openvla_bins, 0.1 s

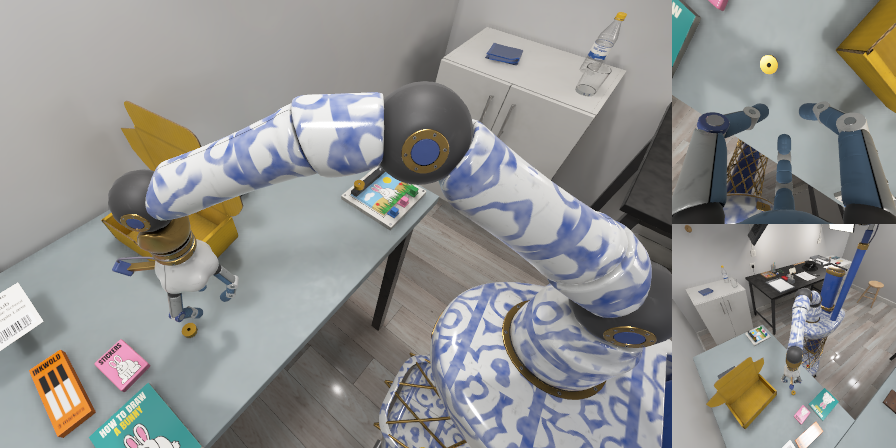R -228 129 608, 1 63 78, 40 -72 57, 41, tips 0 -28 147, 25 14 146, -24 15 147. Base. Camera 651, 2 -62 -78

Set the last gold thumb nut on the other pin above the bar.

118 138 129 129 130 131 73 128 128 128 128 128 128 128 128 128 128 128 128
